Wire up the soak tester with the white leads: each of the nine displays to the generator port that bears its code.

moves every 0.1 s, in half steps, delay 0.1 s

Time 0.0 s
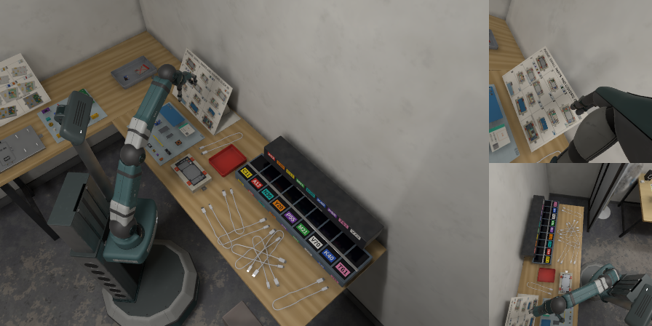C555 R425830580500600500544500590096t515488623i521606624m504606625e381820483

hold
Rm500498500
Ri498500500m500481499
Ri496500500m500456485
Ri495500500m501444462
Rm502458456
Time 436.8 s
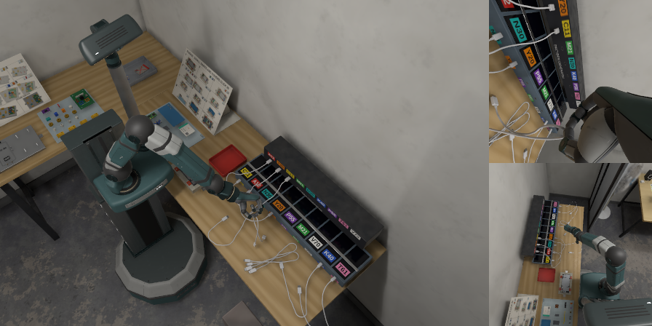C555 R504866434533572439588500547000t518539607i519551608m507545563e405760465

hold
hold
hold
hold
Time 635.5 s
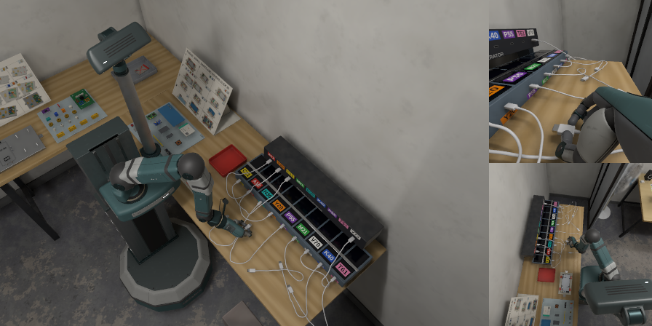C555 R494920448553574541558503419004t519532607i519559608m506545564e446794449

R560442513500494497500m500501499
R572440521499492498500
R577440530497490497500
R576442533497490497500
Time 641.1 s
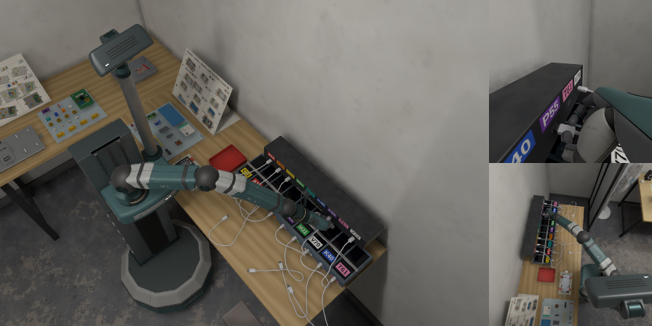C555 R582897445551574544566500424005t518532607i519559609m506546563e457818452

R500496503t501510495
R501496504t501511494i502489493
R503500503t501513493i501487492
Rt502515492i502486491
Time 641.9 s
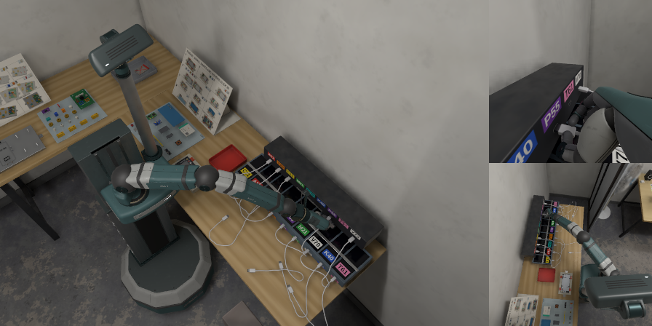C555 R582896446551574544566500425005t518533607i518559609m506546563e457818452

hold
R504500502501500502500
R505500503503502503500
R507500505504502502500
R507498505
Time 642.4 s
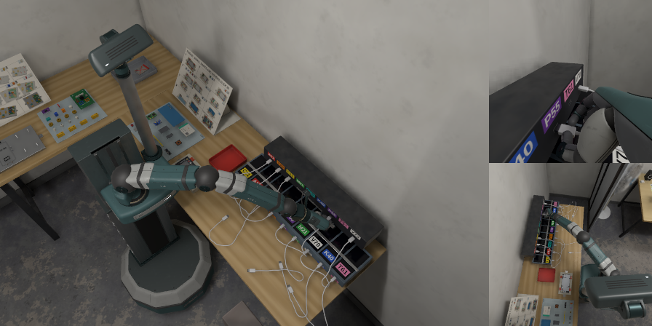C555 R582896446550574545565502424004t518533607i518559609m506546563e457819452

R507500505501500502500
hold
hold
hold
R502500506493494495500
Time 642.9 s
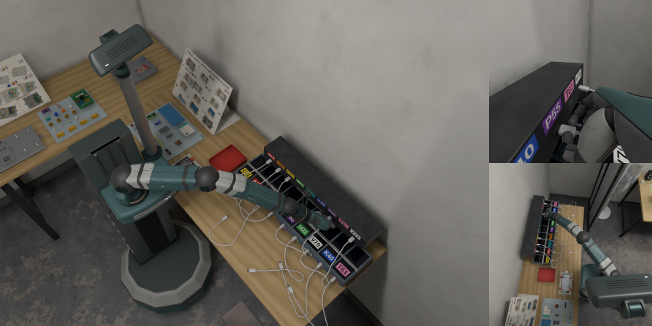C555 R583896446550574545565503424004t517533607i518559609m506546563e457820452

R501500507487490490500
R501500507483488488500
R502500506484490490500
R502500506495498497500
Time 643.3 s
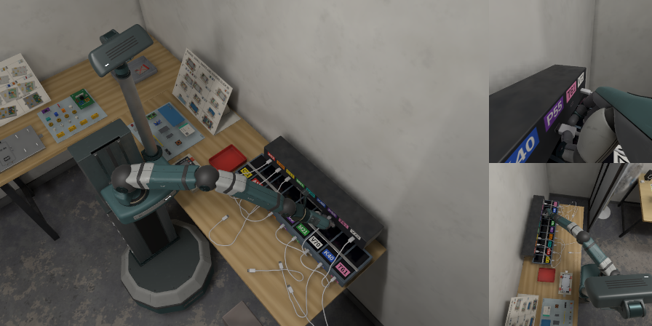C555 R582896446552574542568494427004t518533607i518559609m506546563e457819452

R502500506509506505500
R505498506521512514500
R505498506524514517500
R505498506512508508500
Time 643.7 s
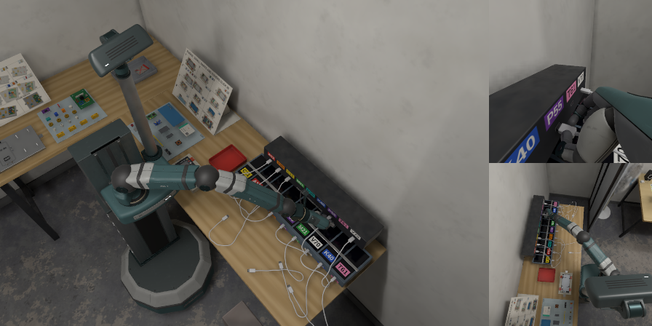C555 R582896446551574544566499425004t519533607i518559608m506546563e457819452

R504500505497498500500
R504500505491492495500
R504500505491494495500
R504500505493496495500
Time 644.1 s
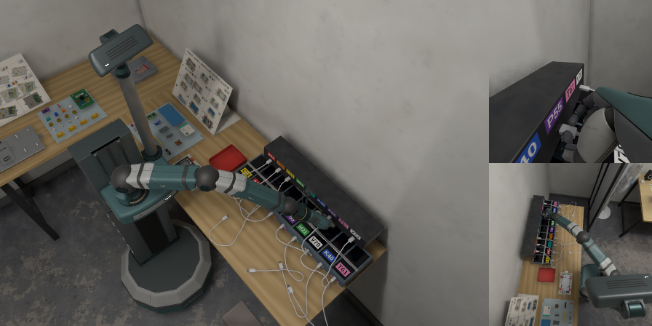C555 R582896446550574545566501425004t518533607i518559608m506546563e457819452

hold
hold
R501500502
hold
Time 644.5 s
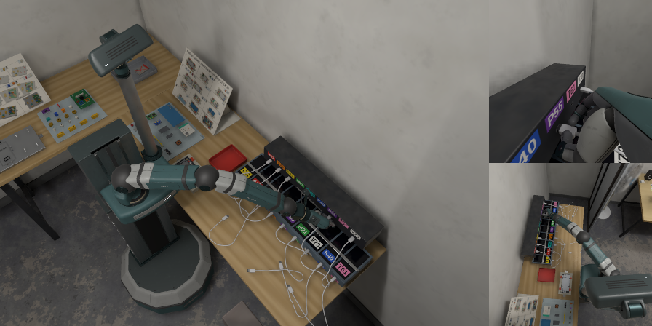C555 R582896446551574544567499425004t519533607i518559608m506546563e457819452

hold
R501500502
R500500500
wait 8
Rt501511494i502489494
Rt500501500i500499500
Rt500498500i500502500
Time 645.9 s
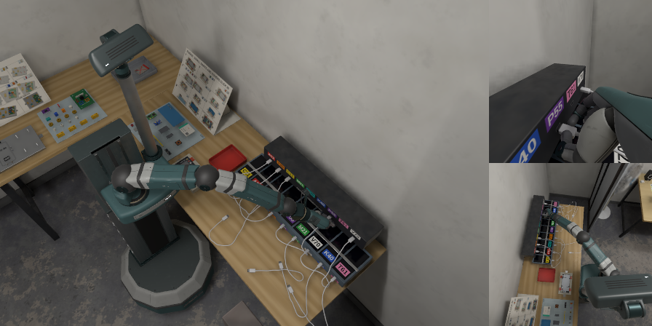C555 R582896446551574544567499425004t519533607i518559608m506546563e457818452

Rt500496500i500504500
Rt499493500i499509499m500499502
Rm500498506
Rt499498500i499504500m500498507
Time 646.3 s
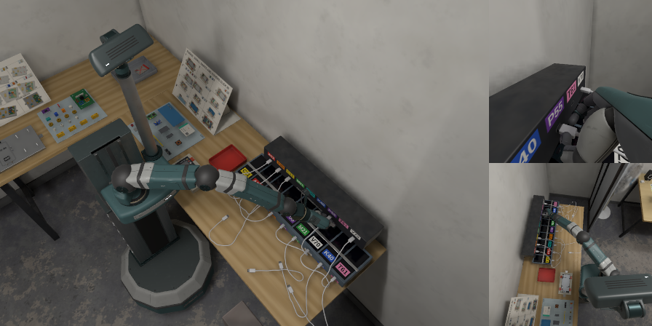C555 R582896447551574544567499425010t519529607i518563608m506545563e457818452

Rm500499507
R499500498i500499500m500500506
R499502498t500501499
R495506497
